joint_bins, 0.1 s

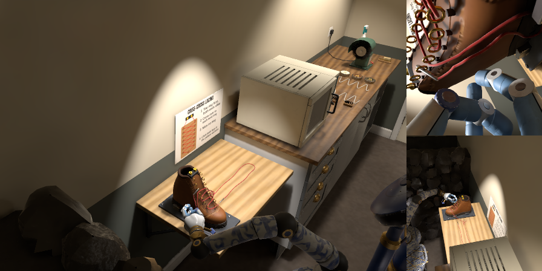R joints -31 41 6 73 -89 86 -6, 677 122 915, 62 -77 -12, 64 59 -49, 15, tips 0 28 100, 9 5 147, -8 5 146. Torso joints 254. Base. Camera 121 1125 2038, 38 -75 -54, -87 -48 5

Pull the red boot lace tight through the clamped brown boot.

128 125 128 129 128 127 101 28 128 127 127 128 128 128 128 128 128 128 128 128 128
